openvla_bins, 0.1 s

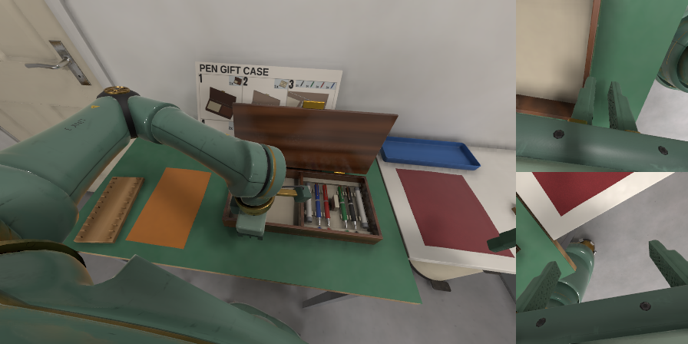R 488 150 331, 0 62 79, 92 31 -24, 110. L -5 122 441, 0 60 80, -17 79 -59, 17. Base. Head 23 52. Camera 507, 0 -62 -79

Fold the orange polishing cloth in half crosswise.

128 128 128 128 128 128 255 124 130 127 127 133 134 40 128 128 128 128 128
